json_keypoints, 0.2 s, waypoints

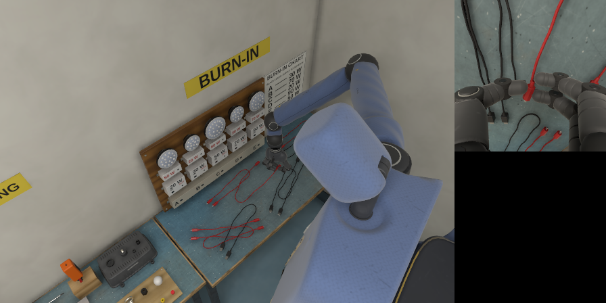R 582 -591 44, -1 -13 -99, 99 15 -3, 7, tips 0 -15 158, 15 15 159, -15 14 160. Base. Camera 8 395 1424, 47 -50 -73, -78 -61 -8
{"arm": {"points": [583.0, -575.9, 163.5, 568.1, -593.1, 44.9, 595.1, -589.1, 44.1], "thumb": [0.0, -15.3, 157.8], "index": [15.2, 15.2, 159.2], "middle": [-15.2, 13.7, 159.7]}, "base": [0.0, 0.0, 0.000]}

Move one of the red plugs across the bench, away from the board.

{"arm": {"points": [530.5, -583.5, 166.6, 517.9, -599.5, 47.9, 537.8, -597.4, 47.2], "thumb": [0.0, -11.8, 156.0], "index": [15.2, 12.7, 158.1], "middle": [-15.2, 10.4, 158.1]}}
